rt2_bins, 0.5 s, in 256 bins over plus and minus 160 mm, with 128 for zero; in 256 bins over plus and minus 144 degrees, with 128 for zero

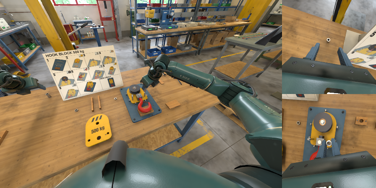R 549 -128 964, 37 24 -90, 53 -85 0, 17. L 635 505 977, 60 20 -77, 29 -96 -3, 60. Base. Head -11 44. Camera 110 -16 1337, 71 -14 -69, -19 -98 0

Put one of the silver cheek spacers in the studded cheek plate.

0 128 128 118 128 128 128 225 128 128 128 128 128 128 116 128 128 128 128 128
